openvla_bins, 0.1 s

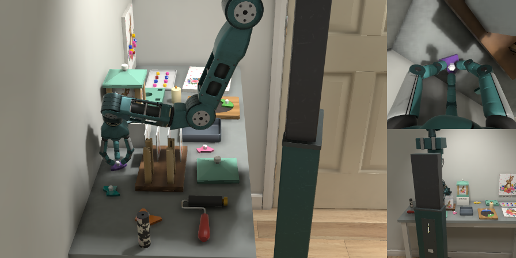R -252 99 1783, 1 88 48, 17 47 -86, 25, tips 0 -20 153, 18 10 152, -18 10 152. Base. Camera 974, -1 -88 -48

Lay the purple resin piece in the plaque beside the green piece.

128 129 129 128 128 128 42 128 128 128 128 128 128 128 128 128 128 128 128
